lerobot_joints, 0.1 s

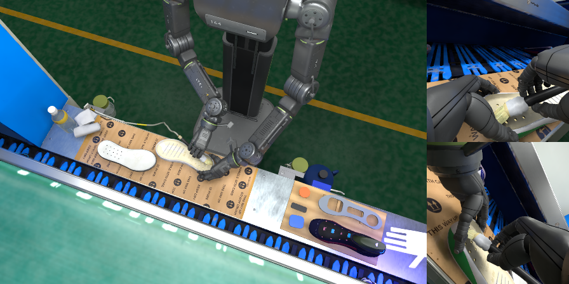R joints 0 7 -51 89 -55 -61 63, 424 -35 60, 36 -26 -90, 93 8 35, 10, tips 14 28 105, 18 52 105, 3 50 105, -10 46 102, -23 47 92. L joints 8 11 -29 67 80 -31 -18, 449 4 26, -14 -75 -65, -98 18 -1, 70, tips 13 2 105, 18 -79 106, 3 -81 106, -10 -80 102, -24 -79 90. Torso joints 853. Base. Camera 781 188 1252, -33 -14 -93, -34 94 -2
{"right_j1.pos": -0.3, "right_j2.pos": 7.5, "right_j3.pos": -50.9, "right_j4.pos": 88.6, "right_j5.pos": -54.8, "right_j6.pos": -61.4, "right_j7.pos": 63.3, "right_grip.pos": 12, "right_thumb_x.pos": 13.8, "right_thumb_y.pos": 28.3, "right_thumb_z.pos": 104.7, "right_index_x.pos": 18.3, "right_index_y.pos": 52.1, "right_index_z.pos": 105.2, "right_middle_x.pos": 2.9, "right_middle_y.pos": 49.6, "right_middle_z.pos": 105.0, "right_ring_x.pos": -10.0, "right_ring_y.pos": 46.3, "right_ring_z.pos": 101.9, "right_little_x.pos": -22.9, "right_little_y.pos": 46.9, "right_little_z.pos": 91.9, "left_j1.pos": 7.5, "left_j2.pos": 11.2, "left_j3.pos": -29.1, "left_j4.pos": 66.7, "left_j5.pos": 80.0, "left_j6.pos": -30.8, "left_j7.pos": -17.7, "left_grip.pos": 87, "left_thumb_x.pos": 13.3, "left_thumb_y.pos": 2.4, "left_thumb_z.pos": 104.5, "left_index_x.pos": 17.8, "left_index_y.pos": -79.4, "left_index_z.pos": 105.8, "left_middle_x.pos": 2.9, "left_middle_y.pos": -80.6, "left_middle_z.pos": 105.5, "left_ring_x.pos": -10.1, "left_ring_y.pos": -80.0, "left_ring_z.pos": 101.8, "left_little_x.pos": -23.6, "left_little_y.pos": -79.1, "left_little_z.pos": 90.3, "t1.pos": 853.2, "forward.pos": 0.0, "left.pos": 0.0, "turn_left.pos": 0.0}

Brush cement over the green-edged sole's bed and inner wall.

{"right_j1.pos": -0.9, "right_j2.pos": 12.0, "right_j3.pos": -49.1, "right_j4.pos": 92.8, "right_j5.pos": -51.4, "right_j6.pos": -59.8, "right_j7.pos": 60.8, "right_grip.pos": 0, "right_thumb_x.pos": 12.3, "right_thumb_y.pos": 48.8, "right_thumb_z.pos": 96.7, "right_index_x.pos": 16.6, "right_index_y.pos": 37.2, "right_index_z.pos": 99.3, "right_middle_x.pos": 3.1, "right_middle_y.pos": 46.9, "right_middle_z.pos": 103.7, "right_ring_x.pos": -9.8, "right_ring_y.pos": 44.1, "right_ring_z.pos": 101.0, "right_little_x.pos": -22.9, "right_little_y.pos": 46.8, "right_little_z.pos": 91.8, "left_j1.pos": 7.8, "left_j2.pos": 11.0, "left_j3.pos": -29.1, "left_j4.pos": 66.2, "left_j5.pos": 80.1, "left_j6.pos": -31.1, "left_j7.pos": -17.7, "left_grip.pos": 69, "left_thumb_x.pos": 13.3, "left_thumb_y.pos": -13.0, "left_thumb_z.pos": 105.5, "left_index_x.pos": 17.9, "left_index_y.pos": -70.8, "left_index_z.pos": 106.7, "left_middle_x.pos": 2.7, "left_middle_y.pos": -76.0, "left_middle_z.pos": 105.6, "left_ring_x.pos": -9.6, "left_ring_y.pos": -77.4, "left_ring_z.pos": 102.0, "left_little_x.pos": -27.4, "left_little_y.pos": -79.1, "left_little_z.pos": 90.7, "t1.pos": 853.0, "forward.pos": 0.0, "left.pos": 0.0, "turn_left.pos": 0.0}
